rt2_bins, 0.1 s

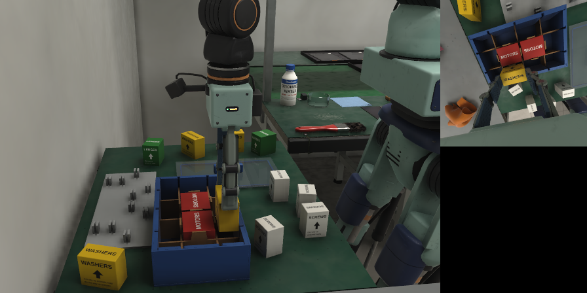R 452 209 884, 0 0 -100, 0 -100 0, 61. Camera 530 823 1217, -10 -92 -39, -99 11 0

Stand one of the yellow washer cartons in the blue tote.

0 128 128 126 128 128 128 159
